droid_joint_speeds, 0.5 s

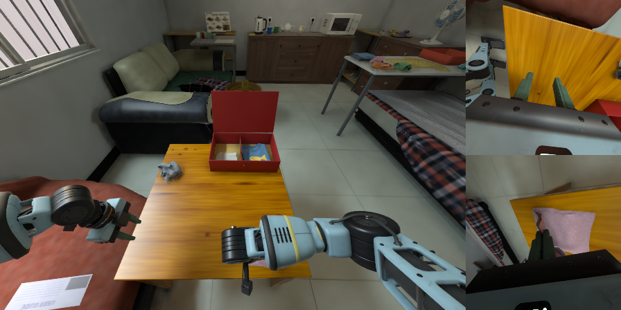R joints 84 15 -99 102 45 -114 90, 355 -116 616, 10 -53 -84, -3 84 -54, 2. L joints 90 74 -85 119 75 -60 -45, 410 331 692, 8 -20 -98, 100 0 8, 41. Torso joints 330. Base. Head 0 45. Camera 220 0 1233, 71 0 -71, 0 -100 0

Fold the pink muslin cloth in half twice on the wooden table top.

[0.11, -0.60, -0.50, -0.78, 0.35, -0.03, 0.11, 1.00, 0.00, 0.00, 0.00, 0.00, 0.00, 0.00, 0.00, 0.63, 0.000, 0.000, 0.000, 0.000, 0.00, 0.00]
